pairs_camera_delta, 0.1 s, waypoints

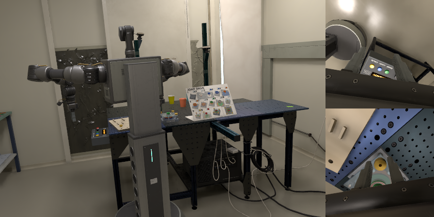R -21 29 2311, 7 98 20, 26 -22 94, 33. L -662 78 1939, 9 98 20, -44 -14 89, 60. Base. Camera 574, -7 -98 -20

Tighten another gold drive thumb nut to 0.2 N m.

R: position x=+0 y=+0 z=+0 rotation rx=-2.4 ry=-27.9 rz=-5.5 | L: position x=+0 y=+0 z=+0 rotation rx=-0.2 ry=+0.7 rz=+0.2 | base forward=+0 left=+0 turn_left=+0.0
